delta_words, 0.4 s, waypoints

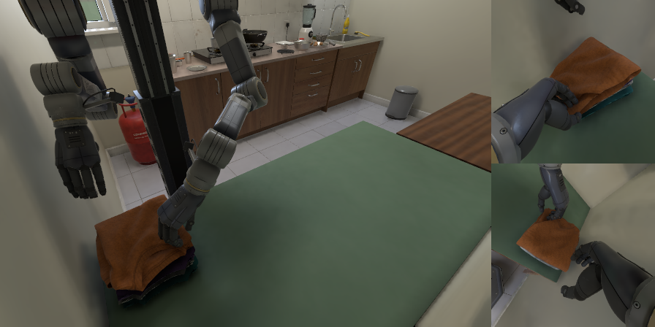R -370 361 408, -19 98 5, 51 14 -85, 59, tips 15 10 124, 21 84 125, 4 85 125, -12 85 122, -27 87 109. L -168 467 340, 0 100 1, 83 0 55, 18, tips 15 -31 124, 21 -64 125, 4 -64 125, -12 -63 122, -28 -64 109. Base. Camera 1354, -1 61 79, 100 2 0

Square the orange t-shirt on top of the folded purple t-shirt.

R right 0 open 1t500500500i500500500m500500500r500500500l500500500 L left 3 near 3 close 18t502485496i500509498m500505498r500504500l500504500 B500500500
